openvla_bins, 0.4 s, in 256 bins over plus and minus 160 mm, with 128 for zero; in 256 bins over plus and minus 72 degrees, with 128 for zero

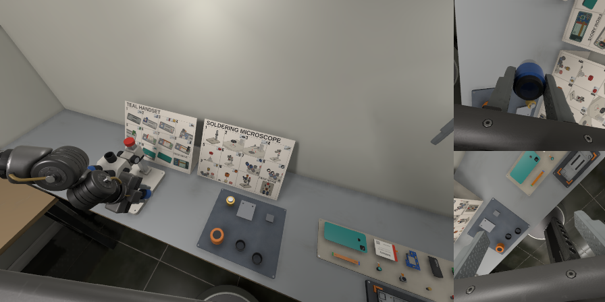R 447 12 331, 0 66 75, 55 63 -56, 110. L -287 148 647, 17 26 95, 33 -92 20, 36. Base. Head 7 48. Camera 1628, 0 -66 -75

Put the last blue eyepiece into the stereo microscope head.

128 128 128 128 128 128 255 60 106 116 139 130 125 59 128 128 128 128 128
